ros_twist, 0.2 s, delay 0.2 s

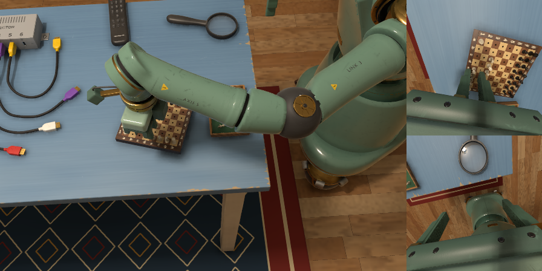R 409 54 914, 0 0 -100, 0 -100 0, 110. L 689 354 836, 0 0 -100, -29 -96 0, 16. Camera 583 780 1600, -1 -47 -88, -100 6 -2

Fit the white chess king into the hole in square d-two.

right_twist: {linear: {x: 0.000, y: 0.000, z: 0.000}, angular: {x: 0.00, y: 0.00, z: 0.00}}
right_gripper: {position: 0.110}
left_twist: {linear: {x: 0.004, y: 0.002, z: -0.047}, angular: {x: 0.00, y: 0.00, z: 0.00}}
left_gripper: {position: 0.016}
